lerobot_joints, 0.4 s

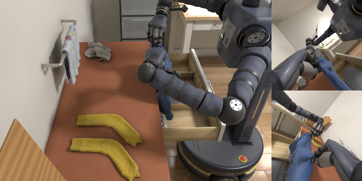R joints 88 43 -77 121 85 -45 12, 450 18 941, 12 32 -94, 33 88 34, 1, tips 15 37 125, 22 52 126, 6 53 127, -12 47 121, -28 49 109. L joints 60 57 -48 90 148 -85 -73, 451 187 941, -18 -62 -77, 22 73 -64, 0, tips 15 -37 123, 21 -49 125, 4 -47 125, -13 -47 122, -28 -49 110. Torso joints 532. Base. Camera 573 1121 1550, -1 -77 -63, -100 1 0
{"right_j1.pos": 87.8, "right_j2.pos": 42.8, "right_j3.pos": -76.7, "right_j4.pos": 120.7, "right_j5.pos": 84.6, "right_j6.pos": -44.8, "right_j7.pos": 12.1, "right_grip.pos": 1, "right_thumb_x.pos": 15.4, "right_thumb_y.pos": 36.7, "right_thumb_z.pos": 125.4, "right_index_x.pos": 21.6, "right_index_y.pos": 51.9, "right_index_z.pos": 126.1, "right_middle_x.pos": 5.9, "right_middle_y.pos": 52.6, "right_middle_z.pos": 126.5, "right_ring_x.pos": -12.3, "right_ring_y.pos": 47.2, "right_ring_z.pos": 121.4, "right_little_x.pos": -28.0, "right_little_y.pos": 48.8, "right_little_z.pos": 109.0, "left_j1.pos": 59.9, "left_j2.pos": 56.6, "left_j3.pos": -48.3, "left_j4.pos": 90.4, "left_j5.pos": 148.5, "left_j6.pos": -85.0, "left_j7.pos": -73.0, "left_grip.pos": 0, "left_thumb_x.pos": 15.0, "left_thumb_y.pos": -36.9, "left_thumb_z.pos": 123.3, "left_index_x.pos": 21.4, "left_index_y.pos": -49.5, "left_index_z.pos": 125.4, "left_middle_x.pos": 3.5, "left_middle_y.pos": -46.7, "left_middle_z.pos": 125.4, "left_ring_x.pos": -12.8, "left_ring_y.pos": -46.7, "left_ring_z.pos": 121.7, "left_little_x.pos": -28.0, "left_little_y.pos": -48.8, "left_little_z.pos": 109.7, "t1.pos": 532.3, "forward.pos": 0.0, "left.pos": 0.0, "turn_left.pos": 0.0}

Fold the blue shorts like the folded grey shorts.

{"right_j1.pos": 83.8, "right_j2.pos": 41.5, "right_j3.pos": -78.3, "right_j4.pos": 115.3, "right_j5.pos": 83.8, "right_j6.pos": -42.1, "right_j7.pos": 6.2, "right_grip.pos": 0, "right_thumb_x.pos": 20.7, "right_thumb_y.pos": 82.1, "right_thumb_z.pos": 99.4, "right_index_x.pos": 18.1, "right_index_y.pos": 25.7, "right_index_z.pos": 113.1, "right_middle_x.pos": 4.8, "right_middle_y.pos": 38.6, "right_middle_z.pos": 118.6, "right_ring_x.pos": -12.2, "right_ring_y.pos": 47.2, "right_ring_z.pos": 121.2, "right_little_x.pos": -27.9, "right_little_y.pos": 49.1, "right_little_z.pos": 109.0, "left_j1.pos": 58.4, "left_j2.pos": 52.7, "left_j3.pos": -49.1, "left_j4.pos": 83.5, "left_j5.pos": 145.3, "left_j6.pos": -85.3, "left_j7.pos": -76.6, "left_grip.pos": 0, "left_thumb_x.pos": 20.6, "left_thumb_y.pos": -74.6, "left_thumb_z.pos": 102.5, "left_index_x.pos": 17.4, "left_index_y.pos": -25.2, "left_index_z.pos": 112.0, "left_middle_x.pos": 5.7, "left_middle_y.pos": -35.9, "left_middle_z.pos": 118.8, "left_ring_x.pos": -12.8, "left_ring_y.pos": -47.4, "left_ring_z.pos": 121.7, "left_little_x.pos": -28.0, "left_little_y.pos": -48.8, "left_little_z.pos": 109.7, "t1.pos": 532.4, "forward.pos": 0.0, "left.pos": 0.0, "turn_left.pos": 0.0}
